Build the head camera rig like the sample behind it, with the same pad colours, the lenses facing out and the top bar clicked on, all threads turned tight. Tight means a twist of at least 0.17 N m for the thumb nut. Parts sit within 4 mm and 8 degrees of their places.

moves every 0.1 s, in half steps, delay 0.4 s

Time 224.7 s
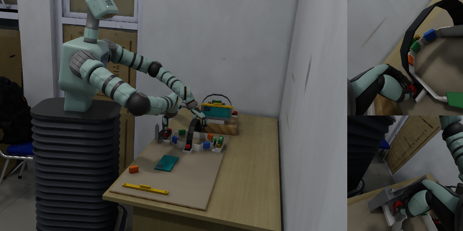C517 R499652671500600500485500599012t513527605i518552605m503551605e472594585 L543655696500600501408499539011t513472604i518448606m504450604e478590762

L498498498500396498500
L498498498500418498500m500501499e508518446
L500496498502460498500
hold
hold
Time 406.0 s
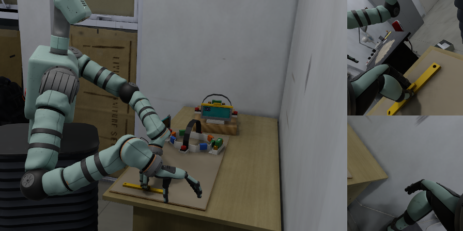C517 R516629476531595500595469498080t512492603i517587605m504588606e413624474 L485661546500600500525500597005t513472605i517456606m503453606e457594627

L498466514500492500500
L501454536500484500500
L502448556500478500500
L502440570500474500500
L504434580500472500500
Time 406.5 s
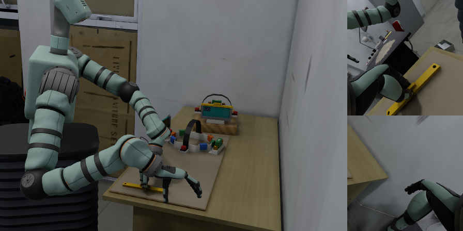C517 R516629476531595500595469498080t512492603i517587605m504588606e413624474 L484659546500600500524500597005t512471604i517455606m503453606e458593628

L505432584500472500500
L503432585500472502500e495426586
L503436589500472502500e486430581
L506446594500474502500e474442585
L507462600500474500500
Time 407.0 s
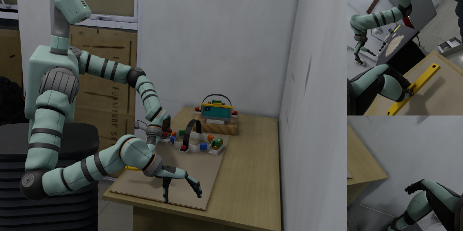C517 R516629476531595500595469498080t512492603i517587605m504588606e413624474 L486645561501600500503500600005t513471604i517455606m503453606e463579649

L506478606500472500500
L506488608500472502500
L508496608500472502500
L506498608502472500500
L506498606502472500500
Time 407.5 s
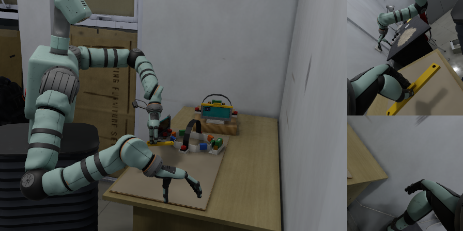C517 R516629476531595500595469498080t512492603i517587605m504588606e413624474 L487631583500600499480501598005t513471604i517455606m503453606e457562673

L506498606500472500500
L506498608500474500500e441486549
L506498608502474502500t501488496i500510496
L506498606502472502500
L506498606500472500500
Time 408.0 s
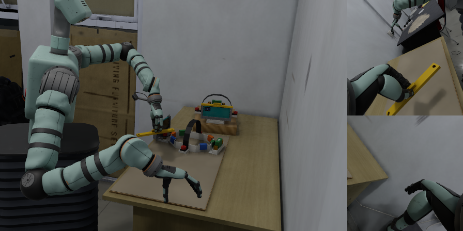C517 R516629476531595500595469498080t512492603i517587605m504588606e413624474 L490629615501600499452501588005t513471604i517455606m503453606e443558693

L508496606500472500500
L508498606502472500500
L507498604502472500500
L504498596500474500500
L505496586500474500500
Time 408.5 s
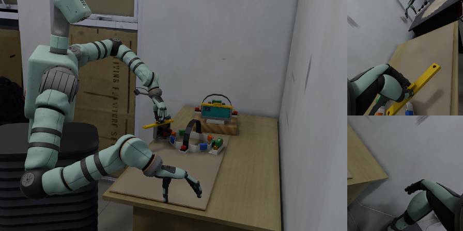C517 R516629476531595500595469498080t512492603i517587605m504588606e413624474 L492629645500600499431501573005t512471604i517456606m503453606e426556705

L505496574502472500500
L503500560502474500500e486490504
L502510538500482500500e496494501
L501516520500492500500
L499508508
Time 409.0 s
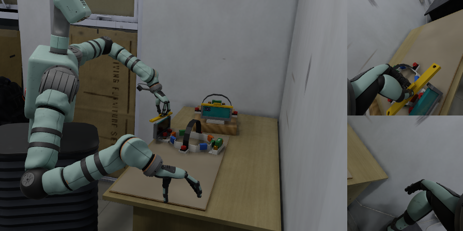C517 R516629476531595500595469498080t512492603i517587605m504588606e413624474 L494630672500600499415500552005t512471604i518456606m503453606e414555711

hold
L498498498
hold
hold
hold
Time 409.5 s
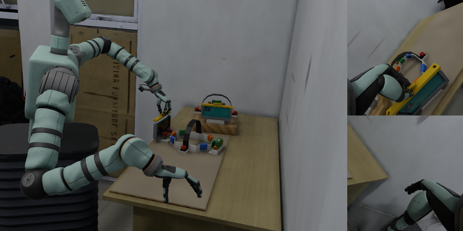C517 R516629476531595500595469498080t512492603i517587605m504588606e413624474 L495633682500600500408500540005t512471604i518456606m503453606e412555711

hold
hold
L498496498
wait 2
L500500498497500496500
L501500496493500495500
L502500498
L500502500498500498500
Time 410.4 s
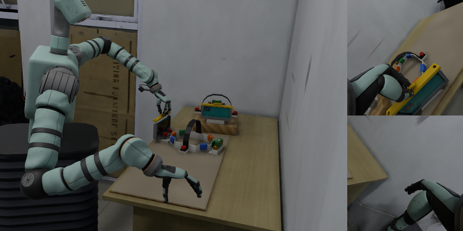C517 R516629476531595500595469498080t512492603i517587605m504588606e413624474 L495633681500600500408500540005t512471604i518456606m503453606e412555711

L498504498
L498506498
L498506500
L498506500
L498504498
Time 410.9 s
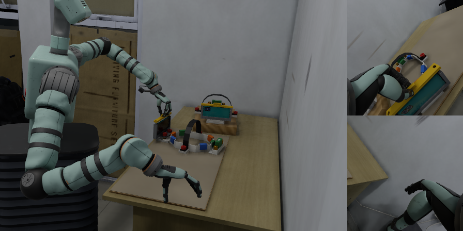C517 R516629476531595500595469498080t512492603i517587605m504588606e413624474 L496634681502600496408504540005t512471604i518456606m503453606e412556711

L498502498
hold
hold
hold
L498504500502500500500
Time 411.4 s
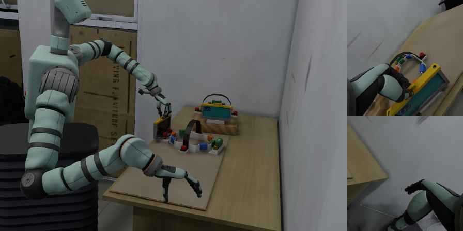C517 R516629476531595500595469498080t512492603i517587605m504588606e413624474 L496636681503600496408504540005t512471604i517456606m503453606e413557711

L498510500
L498514498502498502500
L498518500
L498522500t501487496i500508497
L498526500t502487496i499509496
L498526500
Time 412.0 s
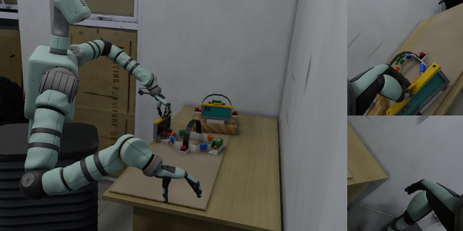C517 R515629476531595500595469498080t512492603i517587605m504588606e413624474 L496636681503600497408504540005t512472604i517456606m503453606e413557711

L498528500
hold
hold
hold
hold
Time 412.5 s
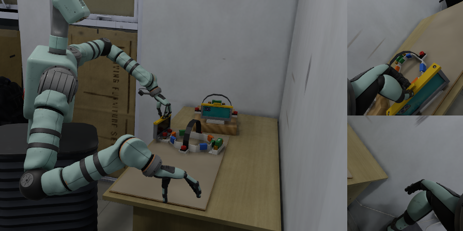C517 R515629476531595500595469498080t512492603i517587605m504588606e413624474 L496636681503600498408503539005t512472604i517457605m503453605e414558711

L498520502
L498512502
L498504502
L496496501
L498490500
L498486500
hold
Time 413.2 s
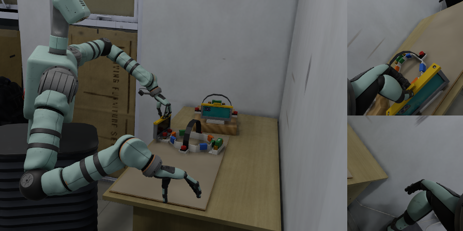C517 R515629476531595500595469498080t512492603i517587605m504588606e413625474 L496636681502600498408503539005t511472604i517457605m503453605e414558711

hold
hold
hold
hold
L496496501
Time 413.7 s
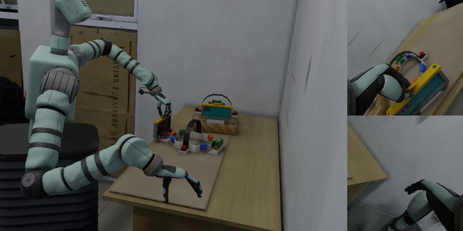C517 R516629476531595499595469498080t512492603i517587605m504588606e413624473 L496635681502600498408503539005t512472604i517456605m503453606e413557711

L496498501
L498498500
L498498498
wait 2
Lt501487496i500510496m501505497
hold
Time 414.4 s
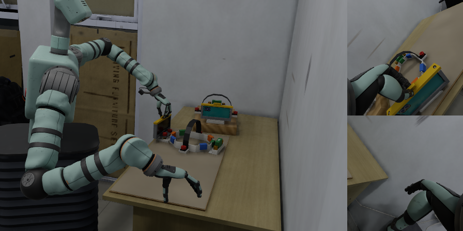C517 R516629476531595500595469498080t512492603i517587605m504588606e413624474 L496636681502600498408503539005t512472604i517456606m503453606e413557711

Lt500490497i500507497m500504498
Lt500497499i500502499m499500500
L498494498t500501500i499499500m499497501
Lt500501500i499499500m500497501
Lt500502500i499498500m500496501
Lt500502500i500498500m500496501
L498494500t501505500i500493500m500493500
L496480503t501510500i501486500m500489500
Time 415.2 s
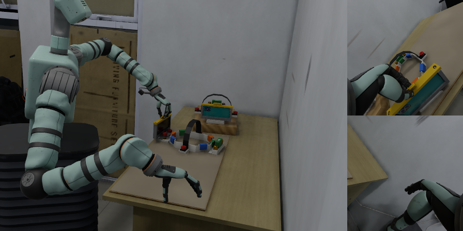C517 R516629476531595500595469498080t512492603i517587605m504588606e413624474 L496636681502600498408503539006t512473605i517455606m503454605e413557711

L491462507t501514500i501482500m500485500
L478446517t500510500m500489500
L466436529t500504500
L456428541
L449428550
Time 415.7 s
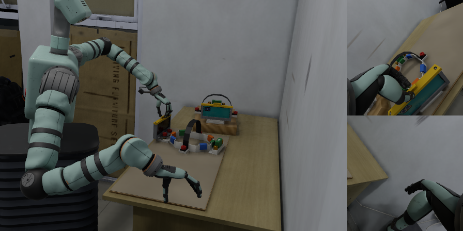C517 R516629476531595500595469498080t512492603i517587605m504588606e413624474 L496634681502600498408503539019t512478605i516448606m503445606e412556711

L442442555
L440462558
L445480553
L452492546
L463498536
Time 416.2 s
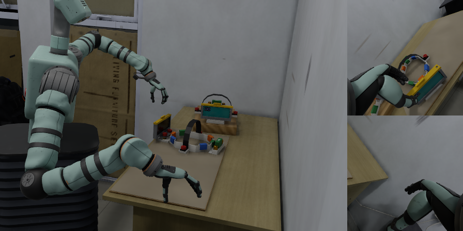C517 R516629476531595500595469498080t512492603i517587605m504588606e413624474 L488619689502600498408503539040t512487605i517434606m503434606e397549713

L474498526
L484498515
hold
hold
L500496498
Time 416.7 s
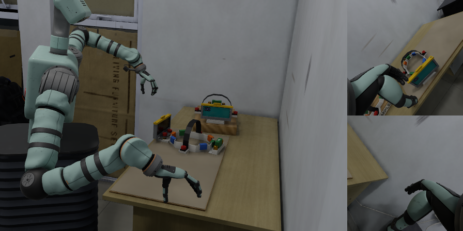C517 R515629476531595500595469498080t512492603i517587605m504588606e413624474 L473612704502600498408503539040t513487605i517434606m503434606e383545713

hold
hold
hold
hold
hold
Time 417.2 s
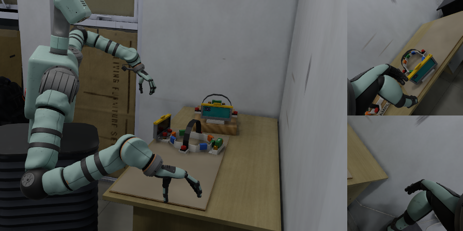C517 R516629476531595500595469498080t512492603i517587605m504588606e413624474 L471612705502600498408503539040t513487605i517434606m503434606e381545712

hold
hold
hold
hold
hold
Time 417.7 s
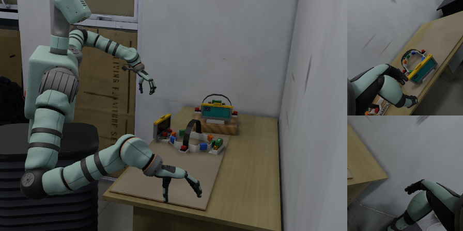C517 R516629476531595500595469498080t512492603i517587605m504588606e413624474 L471612705502600498408503539040t513487605i517434606m503434606e381545713

hold
hold
hold
hold
hold
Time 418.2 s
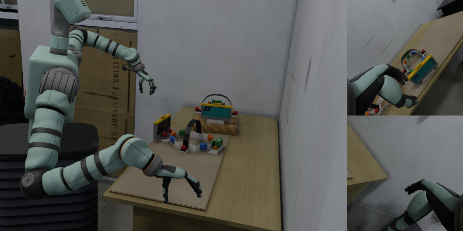C517 R516629476531595500595469498080t512492603i517587605m504588606e413624474 L471612705502600498408503539040t513487605i517434606m503434606e381545713

done
